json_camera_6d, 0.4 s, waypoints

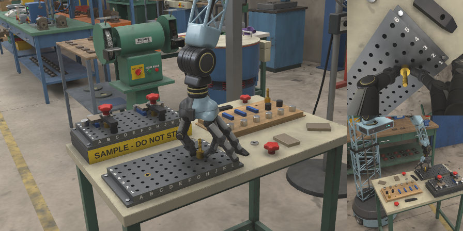R 80 106 1192, 6 93 35, 93 8 -37, 19, tips 0 -22 175, 30 114 166, 0 20 177, -30 114 166. Camera 570, -6 -93 -35
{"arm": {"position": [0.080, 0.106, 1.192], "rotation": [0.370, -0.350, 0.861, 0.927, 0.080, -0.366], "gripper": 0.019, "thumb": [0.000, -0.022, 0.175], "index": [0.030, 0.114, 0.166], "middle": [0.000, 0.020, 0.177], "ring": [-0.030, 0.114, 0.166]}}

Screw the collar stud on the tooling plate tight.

{"arm": {"position": [0.080, 0.105, 1.191], "rotation": [0.951, -0.161, 0.264, 0.303, 0.319, -0.898], "gripper": 0.004, "thumb": [0.000, -0.012, 0.172], "index": [0.030, 0.103, 0.173], "middle": [0.000, 0.005, 0.172], "ring": [-0.030, 0.103, 0.173]}}
